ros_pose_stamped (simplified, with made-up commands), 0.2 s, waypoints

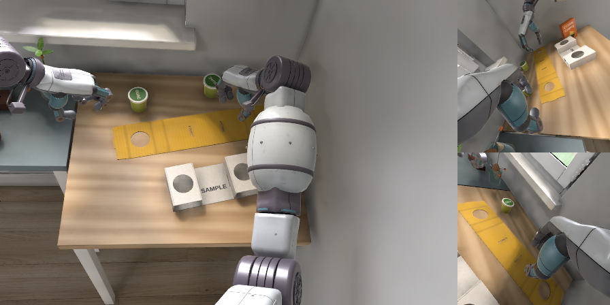R 784 -147 114, 0 -1 -100, 59 80 -1, 52, tips 22 22 153, 30 94 155, 6 94 154. L 615 195 125, 5 -8 -100, -67 74 -9, 27, tips 24 -25 133, 25 -91 135, 8 -54 93. Base. Camera 74 -228 1051, 52 5 -86, 29 -95 12
right_pose: {position: {x: 0.7836, y: -0.1472, z: 0.1138}, orientation: {x: -0.312, y: -0.950, z: 0.003, w: 0.001}}
right_gripper: {position: 0.0519}
right_thumb: {thumb_x: 0.0215, thumb_y: 0.0218, thumb_z: 0.1532}
right_index: {index_x: 0.0297, index_y: 0.0944, index_z: 0.1545}
right_middle: {middle_x: 0.0060, middle_y: 0.0938, middle_z: 0.1545}
left_pose: {position: {x: 0.6146, y: 0.1946, z: 0.1250}, orientation: {x: -0.358, y: 0.933, z: -0.044, w: 0.009}}
left_gripper: {position: 0.0269}
left_thumb: {thumb_x: 0.0236, thumb_y: -0.0254, thumb_z: 0.1332}
left_index: {index_x: 0.0248, index_y: -0.0909, index_z: 0.1351}
left_middle: {middle_x: 0.0085, middle_y: -0.0544, middle_z: 0.0931}
base: {forward: 0.0000, left: 0.0000, turn_left: 0.000}

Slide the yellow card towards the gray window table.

right_pose: {position: {x: 0.7877, y: -0.1452, z: 0.1088}, orientation: {x: -0.279, y: -0.960, z: 0.003, w: 0.000}}
right_gripper: {position: 0.0520}
right_thumb: {thumb_x: 0.0215, thumb_y: 0.0222, thumb_z: 0.1534}
right_index: {index_x: 0.0296, index_y: 0.0945, index_z: 0.1545}
right_middle: {middle_x: 0.0059, middle_y: 0.0938, middle_z: 0.1545}
left_pose: {position: {x: 0.6037, y: 0.2046, z: 0.1140}, orientation: {x: -0.329, y: 0.943, z: -0.046, w: 0.011}}
left_gripper: {position: 0.0271}
left_thumb: {thumb_x: 0.0237, thumb_y: -0.0251, thumb_z: 0.1332}
left_index: {index_x: 0.0241, index_y: -0.0907, index_z: 0.1352}
left_middle: {middle_x: 0.0087, middle_y: -0.0542, middle_z: 0.0934}
